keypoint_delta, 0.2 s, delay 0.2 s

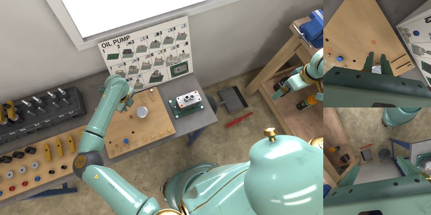R 502 718 336, 0 100 0, -93 0 -38, 110. L -167 867 329, 1 100 -1, 50 0 87, 21. Base. Camera 953, 0 94 35, 100 0 0

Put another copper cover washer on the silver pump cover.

R500500500 L474542493497499502499500501 B500500500
